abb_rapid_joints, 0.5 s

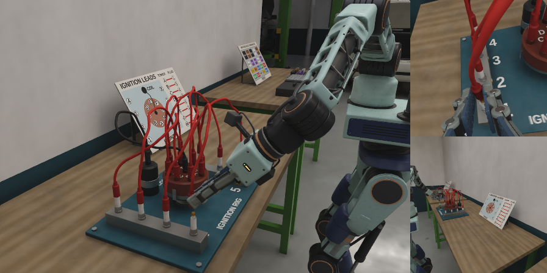R joints -79 63 0 60 -54 56 105, 352 655 967, 70 7 -71, 10 -99 0, 14. Torso joints 416. Base. Camera 92 1185 1328, 39 -85 -36, -91 -42 0
MoveAbsJ [-79.1,62.6,-0.4,60.3,-54.2,56.0,104.7], vmax, fine, tool0;
g_MoveTo 14.5;
Set_torso [416.5];
Set_base [0.0,0.0,0.0];

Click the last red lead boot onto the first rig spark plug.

MoveAbsJ [-79.3,63.6,-0.8,60.5,-54.4,55.0,105.7], vmax, fine, tool0;
g_MoveTo 0.0;
Set_base [0.1,0.1,0.0];
